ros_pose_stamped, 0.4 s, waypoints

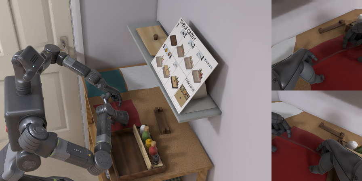R 485 86 15, -1 31 -95, 100 2 -1, 38, tips 14 9 125, 15 81 126, 6 43 74, -10 40 66, -21 39 60. L 486 233 15, 0 -31 -95, -100 -1 0, 37, tips 15 -9 124, 15 -79 125, 6 -44 74, -9 -40 66, -21 -39 59. Base. Camera 142 -1325 1468, 22 73 -64, 96 -28 2
right_pose: {position: {x: 0.4854, y: 0.0861, z: 0.0149}, orientation: {x: -0.693, y: -0.703, z: -0.109, w: 0.116}}
right_gripper: {position: 0.0383}
right_thumb: {thumb_x: 0.0143, thumb_y: 0.0090, thumb_z: 0.1247}
right_index: {index_x: 0.0152, index_y: 0.0813, index_z: 0.1256}
right_middle: {middle_x: 0.0062, middle_y: 0.0434, middle_z: 0.0740}
right_ring: {ring_x: -0.0097, ring_y: 0.0403, ring_z: 0.0662}
right_little: {little_x: -0.0209, little_y: 0.0394, little_z: 0.0597}
left_pose: {position: {x: 0.4860, y: 0.2327, z: 0.0146}, orientation: {x: 0.701, y: -0.696, z: 0.109, w: 0.111}}
left_gripper: {position: 0.0372}
left_thumb: {thumb_x: 0.0148, thumb_y: -0.0094, thumb_z: 0.1244}
left_index: {index_x: 0.0150, index_y: -0.0795, index_z: 0.1252}
left_middle: {middle_x: 0.0061, middle_y: -0.0438, middle_z: 0.0738}
left_ring: {ring_x: -0.0095, ring_y: -0.0401, ring_z: 0.0655}
left_little: {little_x: -0.0214, little_y: -0.0392, little_z: 0.0592}
base: {forward: 0.0000, left: 0.0000, turn_left: 0.000}

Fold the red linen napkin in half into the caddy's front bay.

right_pose: {position: {x: 0.4847, y: 0.0863, z: 0.0109}, orientation: {x: -0.696, y: -0.701, z: -0.110, w: 0.110}}
right_gripper: {position: 0.0160}
right_thumb: {thumb_x: 0.0153, thumb_y: 0.0175, thumb_z: 0.1239}
right_index: {index_x: 0.0150, index_y: 0.0711, index_z: 0.1248}
right_middle: {middle_x: 0.0063, middle_y: 0.0434, middle_z: 0.0742}
right_ring: {ring_x: -0.0098, ring_y: 0.0406, ring_z: 0.0660}
right_little: {little_x: -0.0215, little_y: 0.0395, little_z: 0.0590}
left_pose: {position: {x: 0.4853, y: 0.2321, z: 0.0112}, orientation: {x: 0.702, y: -0.695, z: 0.112, w: 0.110}}
left_gripper: {position: 0.0166}
left_thumb: {thumb_x: 0.0147, thumb_y: -0.0212, thumb_z: 0.1245}
left_index: {index_x: 0.0156, index_y: -0.0676, index_z: 0.1242}
left_middle: {middle_x: 0.0061, middle_y: -0.0438, middle_z: 0.0739}
left_ring: {ring_x: -0.0095, ring_y: -0.0403, ring_z: 0.0656}
left_little: {little_x: -0.0211, little_y: -0.0394, little_z: 0.0594}
base: {forward: 0.0001, left: 0.0001, turn_left: 0.000}
